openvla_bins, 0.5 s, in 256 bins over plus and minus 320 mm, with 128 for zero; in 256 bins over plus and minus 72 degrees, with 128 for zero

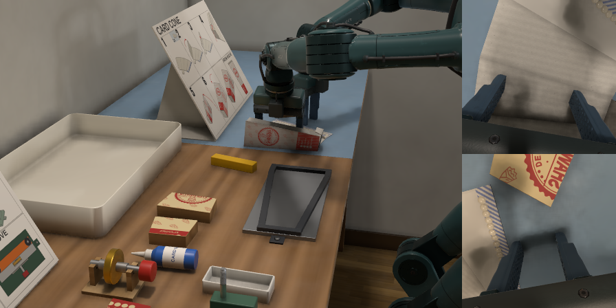R 200 -94 1635, 1 92 40, 58 -33 74, 41. L 114 -41 1496, 4 83 55, 97 10 -23, 80. Base. Camera 1317, 1 -93 -37

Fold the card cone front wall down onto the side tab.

125 128 124 128 128 128 96 128 128 128 128 128 128 186 128 128 128
